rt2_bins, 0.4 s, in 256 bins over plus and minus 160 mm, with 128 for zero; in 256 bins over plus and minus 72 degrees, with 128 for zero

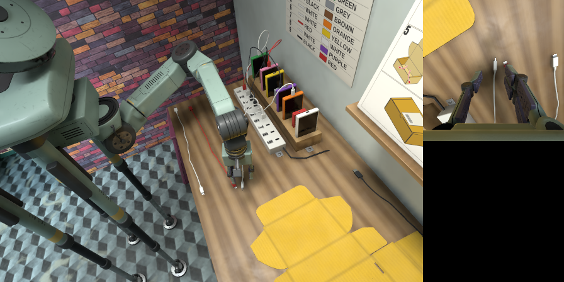R 581 -230 55, 0 0 -100, -94 33 0, 46. Base. Camera 497 -696 798, 3 66 -75, 94 -28 -20

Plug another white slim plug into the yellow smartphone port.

0 128 131 113 128 128 129 224 128 128 128
